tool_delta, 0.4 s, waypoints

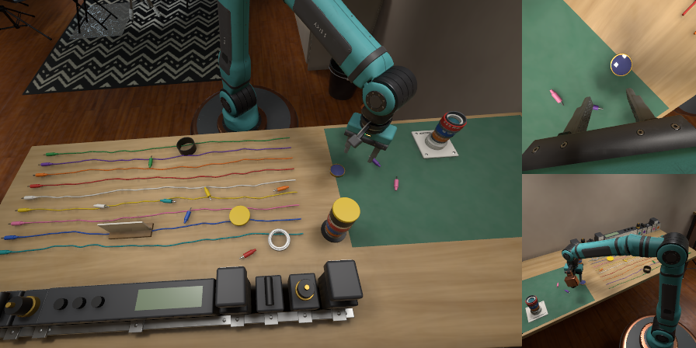R 257 598 428, 1 100 0, -85 0 52, 60. Base. Camera 1432, -4 85 52, 100 5 0

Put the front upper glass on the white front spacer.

R539536541499501498500 B500500500
